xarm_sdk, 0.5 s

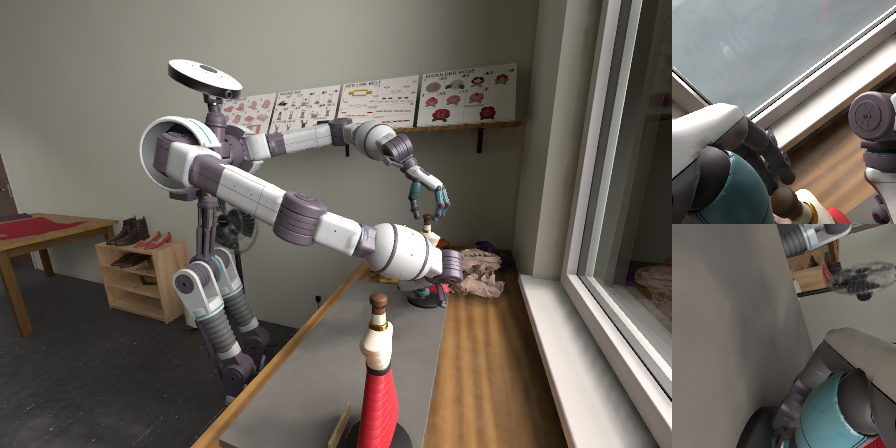R 763 -92 853, 22 63 -74, -94 34 1, 0, tips 20 48 152, 26 64 154, 9 55 85. L 795 -56 1137, -1 -1 -100, -93 37 1, 40, tips 22 -28 153, 34 -88 155, 9 -88 155. Base. Camera 639 -1113 1378, -14 96 -25, 99 14 -4
right.set_servo_cartesian([763.2, -91.6, 852.8, 179.1, 42.3, -110.8])
right.set_gripper_position(0)
right.move_thumb(19.5, 48.2, 151.8)
right.move_index(25.8, 64.4, 154.4)
right.move_middle(8.9, 54.7, 84.9)
left.set_servo_cartesian([794.6, -56.5, 1137.2, 179.7, -0.6, -111.9])
left.set_gripper_position(288)
left.move_thumb(21.5, -27.6, 152.9)
left.move_index(33.7, -88.2, 154.6)
left.move_middle(9.1, -88.3, 154.6)
base.move(0.0, 0.0, 0.0)

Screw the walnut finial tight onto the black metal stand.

right.set_servo_cartesian([763.1, -91.7, 842.8, 179.3, 41.7, -110.6])
right.move_thumb(20.5, 49.8, 150.7)
right.move_index(27.2, 64.5, 154.5)
right.move_middle(8.9, 54.7, 84.4)
left.set_servo_cartesian([797.7, -56.3, 1135.8, 179.6, 0.1, -54.8])
left.set_gripper_position(289)
left.move_thumb(21.4, -27.7, 152.9)
left.move_index(33.8, -88.5, 154.6)
left.move_middle(9.0, -88.7, 154.6)
base.move(0.0, 0.2, 0.0)
